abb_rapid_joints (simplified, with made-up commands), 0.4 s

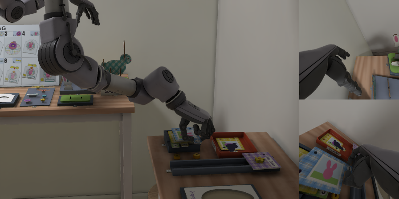R joints -17 18 83 -25 -45 69, 343 -476 53, 1 -9 -100, 69 -72 7, 9, tips 15 28 109, 22 60 110, 5 44 69, -12 41 61, -27 39 55. L joints 23 23 88 24 -74 -1, 593 425 282, 0 0 -100, -100 0 0, 96, tips 15 12 123, 26 -105 124, 5 -106 125, -16 -106 122, -40 -102 103. Torso joints 731. Base. Camera -656 -1325 609, 65 69 -31, 73 -68 0
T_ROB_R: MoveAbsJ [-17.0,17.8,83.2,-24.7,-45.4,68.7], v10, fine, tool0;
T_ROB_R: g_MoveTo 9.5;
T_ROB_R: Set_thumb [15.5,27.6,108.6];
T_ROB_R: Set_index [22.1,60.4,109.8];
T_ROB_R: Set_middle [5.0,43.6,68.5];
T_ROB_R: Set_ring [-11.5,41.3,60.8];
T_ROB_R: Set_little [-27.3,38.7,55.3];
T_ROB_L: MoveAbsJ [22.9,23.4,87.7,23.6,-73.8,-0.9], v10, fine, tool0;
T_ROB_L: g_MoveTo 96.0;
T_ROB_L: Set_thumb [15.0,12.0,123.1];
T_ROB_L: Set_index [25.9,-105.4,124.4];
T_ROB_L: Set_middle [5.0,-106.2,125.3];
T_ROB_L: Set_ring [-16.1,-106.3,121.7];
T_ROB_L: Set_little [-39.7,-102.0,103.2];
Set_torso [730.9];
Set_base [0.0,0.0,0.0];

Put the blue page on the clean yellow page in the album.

T_ROB_R: MoveAbsJ [-16.7,15.6,83.7,-26.8,-46.1,67.9], v40, fine, tool0;
T_ROB_R: g_MoveTo 0.0;
T_ROB_R: Set_thumb [15.5,30.0,107.8];
T_ROB_R: Set_index [21.3,58.1,108.6];
T_ROB_R: Set_middle [5.0,43.6,68.4];
T_ROB_R: Set_ring [-11.4,41.3,61.3];
T_ROB_R: Set_little [-27.1,38.5,55.5];
T_ROB_L: MoveAbsJ [22.9,23.4,87.7,23.7,-73.8,-0.9], v10, fine, tool0;
Set_base [0.0,-0.1,0.0];
